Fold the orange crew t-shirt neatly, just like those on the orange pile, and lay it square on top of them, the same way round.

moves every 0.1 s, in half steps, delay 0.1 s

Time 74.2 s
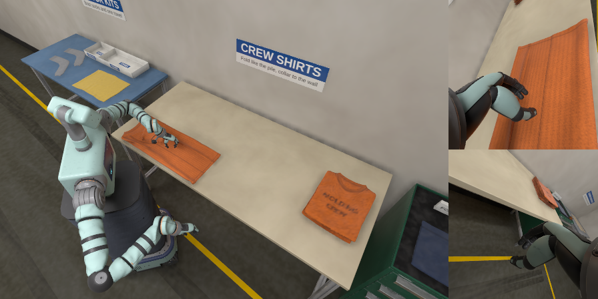C550 R450807372500600501598500521026t513520605i518559605m504559605e381752309 L408806512486599497403486478030t513482604i518440605m503440605e339765561

hold
hold
R501496504500494500500t500496500i500504500m500504500 L502498500t500504500i500495500m500495500
R505494509500490500500t500491500i500509500m500508500 L506498501500502498500t500507500i500493500m500493500
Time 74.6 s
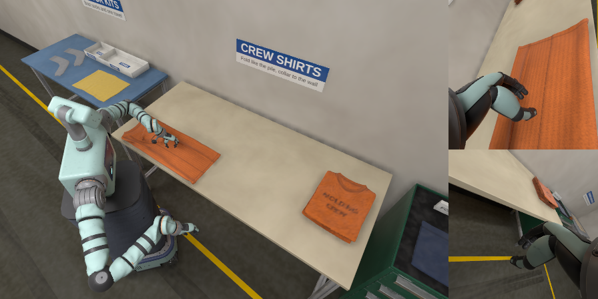C550 R450807372500600501598500522026t513520605i518559605m504559605e381752309 L408806512486599497403486478030t513482604i518440605m503440605e339765561

R506494513500486500500m500508500 L510498500500504498500
R506494515500484500500 L514496500500506498500
R508494515500484500500 L516496500500506498500
R507494517500482500500 L518498501500506498500
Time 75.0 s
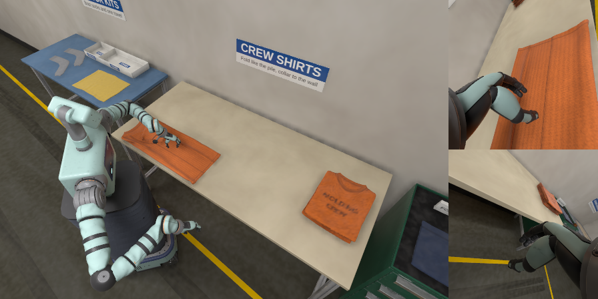C550 R452806375500600500595500531042t513512605i518567606m504567605e384752310 L411806512487599498403487481043t513489604i518433605m503433605e340765561

R507494521500480498500 L520498499498508498500
R507494523500478498500 L522496499499510496500
R507494523500476500500 L526498500501510496500
R506494525500474500500 L528498502501510496500
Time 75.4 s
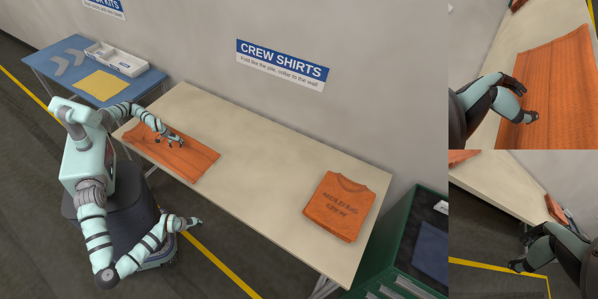C550 R454806380500600500589500546044t513511605i518568605m504568605e387752311 L416806512489599498401489487044t513489604i518433605m503433605e342766560

R508494528500474500500 L528498500499510496500
R505494531500472500500 L530498501499510496500
R503494533502472500500 L532498501501512496500
R505494535502472500500 L532498501501512496500
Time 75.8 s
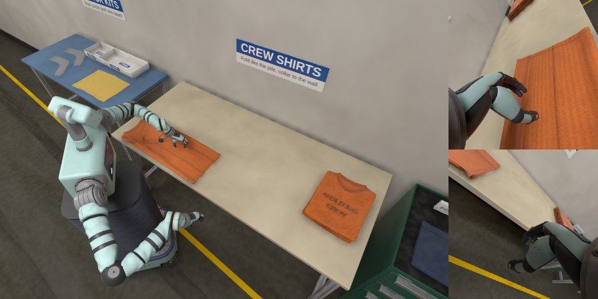C550 R455805386500600500578500563044t513511605i518568605m504568605e392752314 L423806512491600499401491495044t513489604i518433605m503433605e346767559

R502494537500468500500 L533498499499512496500
R502494539500468498500 L535498499499514496500
R502496539500468498500 L536498501501514496500
R498496540500466500500 L538498502501514496500
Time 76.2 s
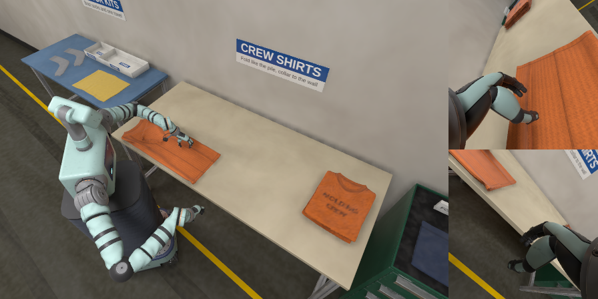C550 R457805394500600500561500580044t513511605i518568605m504568605e398754318 L431806512493600499400493505044t513489604i518433605m503433605e351767557

R498494542500466500500 L536500500499514496500
R497496544500466500500 L536500500499514496500
R495496546500466500500 L536500501501514496500
R495496546502466500500 L536498501501514496500
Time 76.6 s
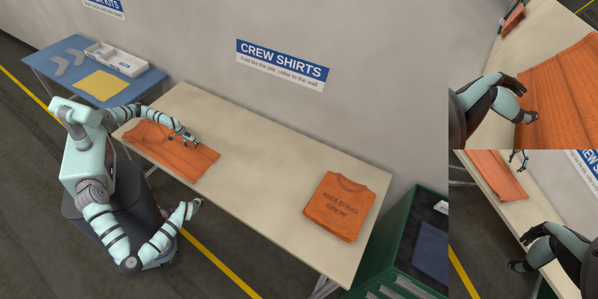C550 R457805404500600500537500593044t513511605i518568605m504568605e405757324 L440807512496600500401496516044t513489604i518433605m503433605e356767555

R495496544500466500500 L536498500499514496500
R493496545500466500500 L536500500499514496500
R489498547500464500500 L534500501500512498500
R487498549500464500500 L532500501500512498500
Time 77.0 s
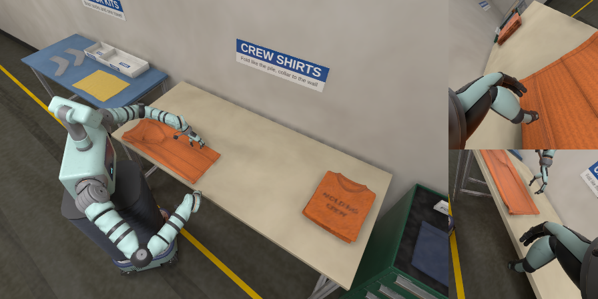C550 R456804414500600500511500599044t513511605i518568605m504568605e412759333 L449807512498600500404498527044t513489604i518433605m503433605e362767553

R484498550500466500500 L532500501500514498500
R482500552500466500500 L532502501500514498500
R480502552500466500500 L530500501501512496500
R480502552500468500500 L528500500500512498500
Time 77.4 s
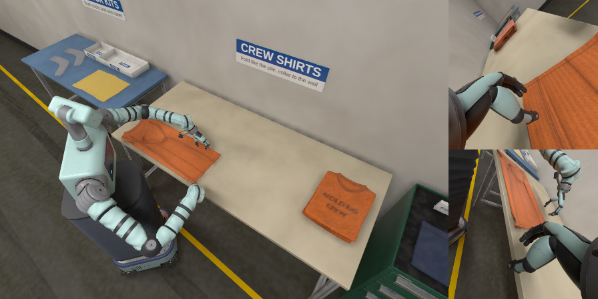C550 R453805425500600500484500599044t513511605i518568605m504568605e418762343 L457808512498600500407499537044t513489604i518433605m503433605e368766549

R478502553500468500500 L528502500500512498500
R478504553502468498500 L526500500500510498500
R478504551502470498500 L524502500500510498500
R476506549500472500500 L525504498500510498500
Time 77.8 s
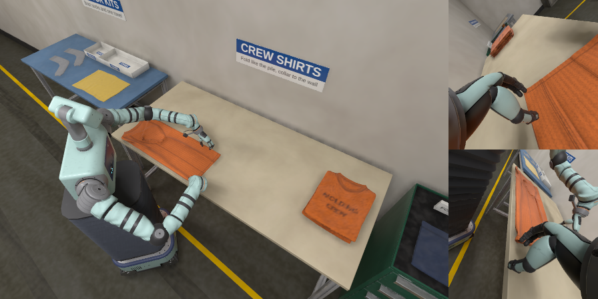C550 R449806437500600500459500591044t513511605i518568605m504568605e423763355 L464809513500600500411500545044t513489604i518433605m503433605e374766546

R479506547500476500500 L520508499500508500500
R479506545500478500500 L518512501500508500500
R480506541500478500500 L516514500500508498500
R484506540500480498500 L514512498500506498500
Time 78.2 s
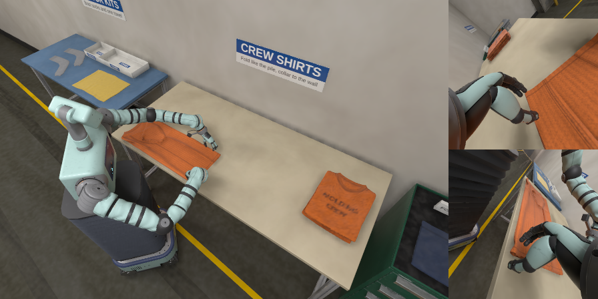C550 R444809448499600500442500581044t513511605i518568605m504568605e426765367 L469812513500600500414500552044t513489604i518433605m503433605e379766541

R484510538500482498500 L512512498500506500500
R485512534500484500500 L510512500502506500500
R485518530500486500500 L508510499502504500500
R486522526500486498500 L509506497500504500500
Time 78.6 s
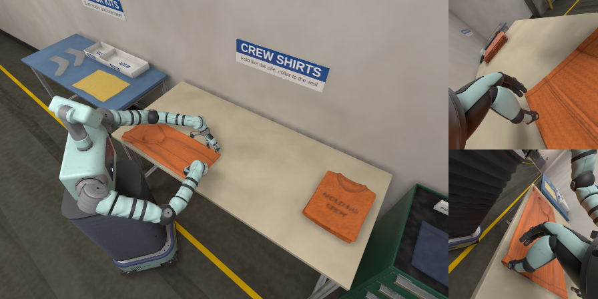C550 R441811457499600500431500572044t513511605i518568605m504568605e426765378 L472816513500600500417500556044t513489604i518433605m503433605e382766537

R488524524502488498500 L507504497500504498500
R490520523502492500500 L502502498
R492510511500496500500 L500500500
R496500501 L498496498500500500500
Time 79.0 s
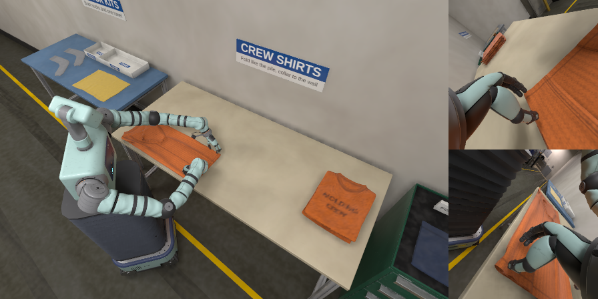C550 R439817463499600500424499565044t513511605i518568605m504568605e425767386 L474818513500600500419500558044t513489604i518433605m503433605e384766535

L498496498
hold
hold
hold
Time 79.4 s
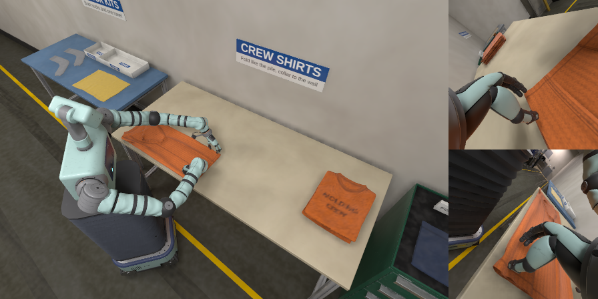C550 R439818463500600500424500565044t513511605i518568605m504568605e425767387 L474818513500600500419500558044t513489604i518433605m503433605e384766535

hold
L496496497
R499496496 L497494495
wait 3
R498500500 L498500498
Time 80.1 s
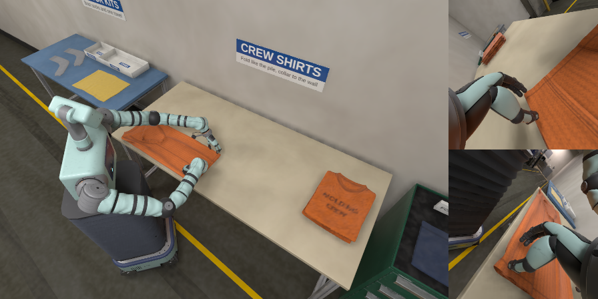C550 R439818463500600500424500565044t513511605i518568605m504568605e425767386 L474818513500600500419500558044t513489604i518433605m503433605e384766535

R498504500 L498502498
R496506499 L496506497
R496510499 L494508497
R496512497 L494510497
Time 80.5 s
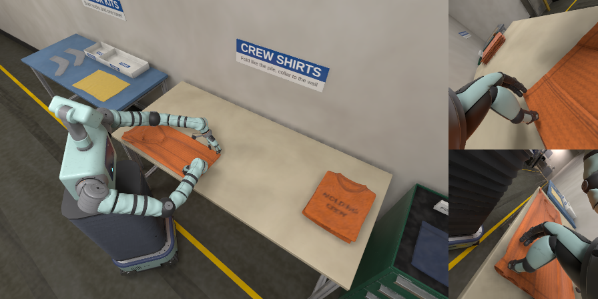C550 R439819463500600500424500565044t513511605i518568605m504568605e424768387 L474819512500600500418500558044t513489604i518433605m503433605e384767534

R496514497 L496512497
R498514500 L496514497
R498514500 L495514495
R496512499 L494510497
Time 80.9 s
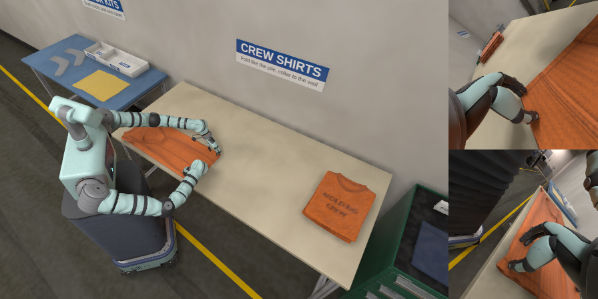C550 R439823464499600500424500565044t513511605i518568605m504568605e423769388 L474823512500600500419500558044t513489604i518433605m503433605e384768533

R496510499 L496508497
R496508499 L496506497
R496506497 L496504497
R498506498 Lm500499500
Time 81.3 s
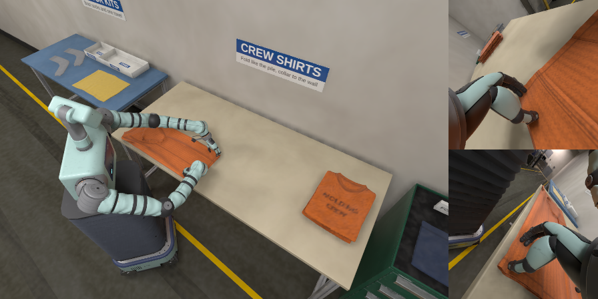C550 R438825464500600500424500565045t512510605i518567605m504567605e422770389 L473825512500600500418500558044t513489604i517432605m503433605e384769532

L498504498
hold
Rt501502500 Li501500500m500499501
hold
Rt501505500i500497500m500498500 Lt500497500i501503500m500502500
R498506500t501506500i500495500m500495500 L496504499t500495500i500505500m500505500
hold
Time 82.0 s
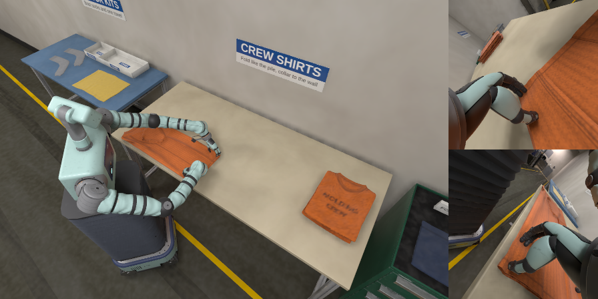C550 R438825464500600500424500565043t512510605i518566605m504567605e422770389 L473825512501600500418501558043t512489604i518433605m503434605e384769532

Ri500495500m500495500 Lt501495500i500505500m500505500
Rt500505500i500495500m500495500 Lt501495500i500505500m500505500
Ri500495500m500495500 L498504500i500505500m500505500
Rt500505500i500495500m500495500 Lt500496500i500505500m500505500
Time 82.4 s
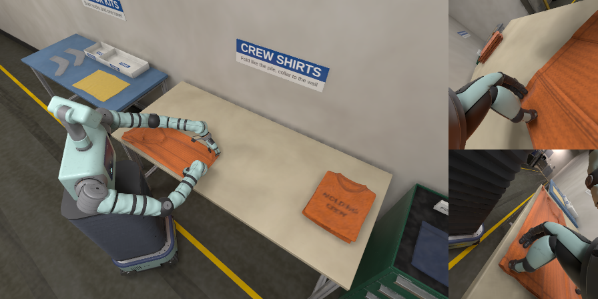C550 R438825464500600500424500565036t512513605i518561605m504561605e422771389 L473825512500600500418501558034t512485604i518438605m503439605e384769532

Rt500505500i500495500m500495500 Lt500495500i500505500m500505500
Rt500506500i500494500m500495500 Li500505500m500505500
Ri500494500m500495500 Lt500495500i500505500m500505500
Rt501506500i500494500m500495500 Lt501494500i500505500m500505500
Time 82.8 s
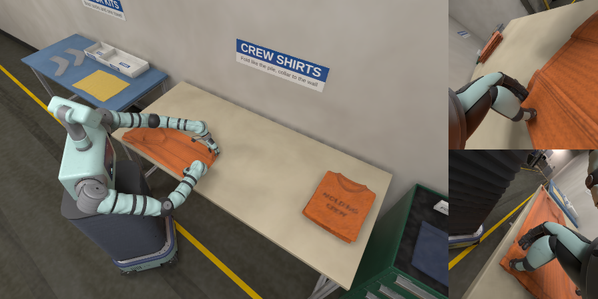C550 R438825464500600500424500565029t512515605i517556606m504556605e422770389 L473825512500600500418501558026t512483605i518443605m504445605e384769532

Rt501507500i500494500m500495500 Li500505500m500504500
Rt501507500i500493500m500495500 Lt500494500i500506500m500504500
Rt501508500i500493500m500494500 Lt500494500i500506500m500504501
Rt501508499i500492499m500494499 Lt500493500i500506500m500504501
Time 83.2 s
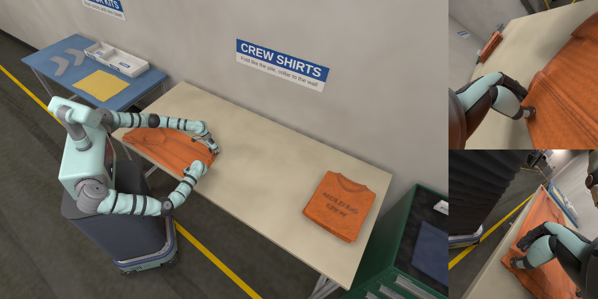C550 R438825464500600500424500565019t512519605i518550606m504551606e422770389 L473825512500600500418500558016t512479605i517449606m504450605e384769532

Rt501508500i500492499m500494500 Lt500493499i500506499m500505500
Rt501504499i500492498m500494499 Lt500492499i500507499m500506499
Ri500497499m500494499 Lt501496499i500507499m500506499
Rm500493499 Lm500505500
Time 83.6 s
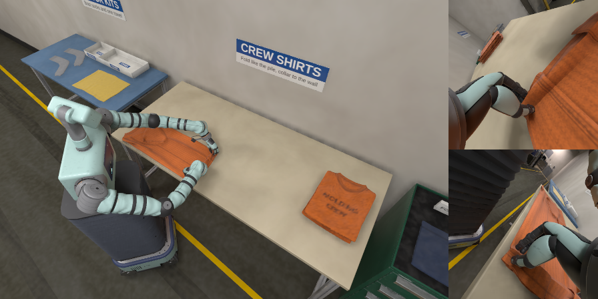C550 R438825464500600500424500565012t512521605i518544606m504546606e422770389 L473825512500600500418500558009t512476605i518454606m504455605e384769532

Li500506498m500500499
Rt501509498i499495498m500497498 Lm500501499
Rt502521494i499488495m500494496 Lt502484496i499508497m500504498
Rt504531488i498481491m501491494 Lt503473490i498515493m500509496
Rt504532486i498480489m501490494 Lt504466484i498520489m501511494
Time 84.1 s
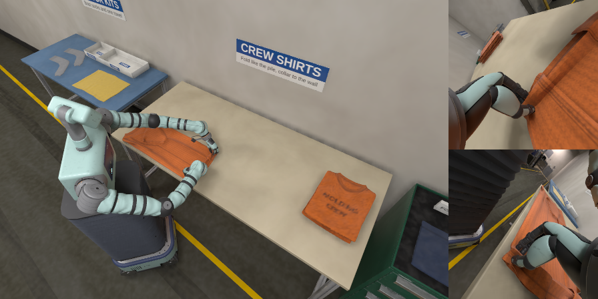C550 R438825464500600500424500565008t512523604i518543605m503543605e422771389 L473825512500600500418500558007t512476605i518457605m503456605e384769532

Ri497481490 Lt504468485
R498506500t504531487 L496504501i498520489
R496504499m500490495 L493504503m503509495
R494504501i497481490m500489495 L493504503t505468485i498521489m503510495
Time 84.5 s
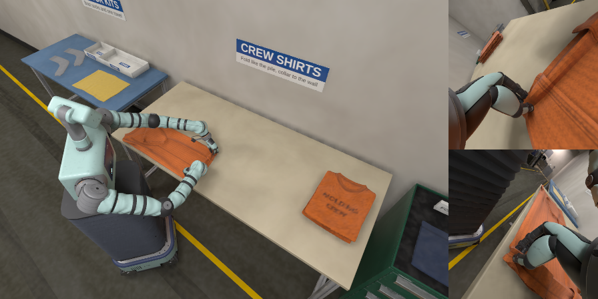C550 R438825464500600500424500565005t512525604i518541605m504543605e422771389 L473825512500600500418500558002t512473605i517458605m502458604e384769532

R494506501t505532486i497480489 L493504503
R494506501 L491504505
R491506503t505533485i497480489m502489494 L489506506t505467485i497522489m503510495
R491506503t505534485 L491506505
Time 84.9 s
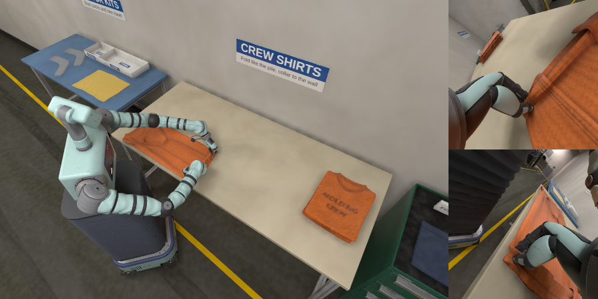C550 R437825465500600500424500565004t511524604i518540605m502541605e422771389 L472825512500600500419501558002t512473605i518458605m502459605e383770533

R493506503 L493506505t504467484i497522488m503511494
R493506503m502489494 L491506505t504465483
R493506503 L491506505
R491506503m502488494 L491506505
